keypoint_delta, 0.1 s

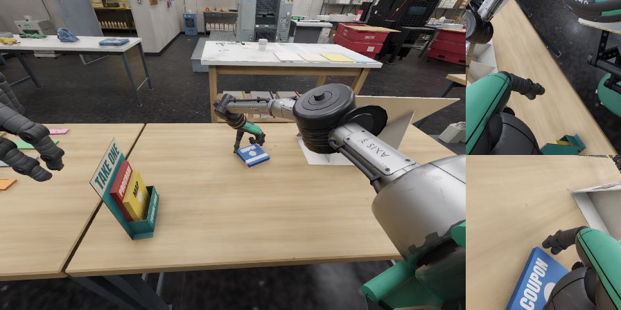R 77 463 588, 4 100 -8, 87 0 50, 96, tips 15 -12 123, 24 106 124, 6 107 125, -10 40 66, -22 39 60. L -264 149 146, -5 100 2, -100 -5 -2, 96, tips 16 13 123, 23 -104 125, 6 -106 125, -10 -40 66, -22 -39 60. Base. Camera 491, 2 66 75, 100 -3 0

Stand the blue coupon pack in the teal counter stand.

R500510500504500504496500499t500508501i500492501m500495500r500500501l500500500 L501499499504501501495501501t500500500i500498499m500500500r500500500l500500500 B500500500
